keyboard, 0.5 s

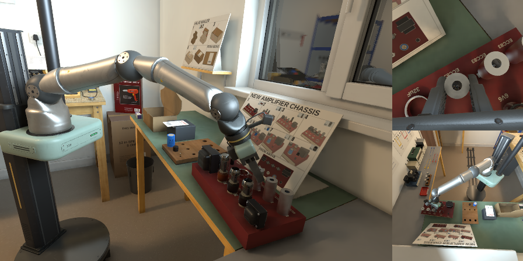R 197 315 552, 52 85 -3, -5 0 -100, 29. Base. Camera 411, 2 33 94, 100 -6 0

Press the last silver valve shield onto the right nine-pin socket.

> f19 x29
